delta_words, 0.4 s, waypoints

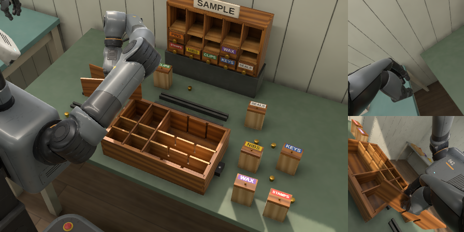R -202 969 1057, -1 100 -6, -6 -7 -100, 1, tips 16 37 123, 24 54 125, 6 54 124, -13 42 57. L -661 899 1405, 0 100 0, -34 0 -94, 20, tips 17 -29 124, 25 -65 125, 6 -65 124, -13 -40 66. Base. Camera 1164, 0 73 68, 100 0 0

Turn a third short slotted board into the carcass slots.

R right 135 down 1 near 45 ccw 27 close 1t502515495i499491497m500494497r500500500 L right 0 open 1t500501500i500500500m500500500r500500500 B500500500
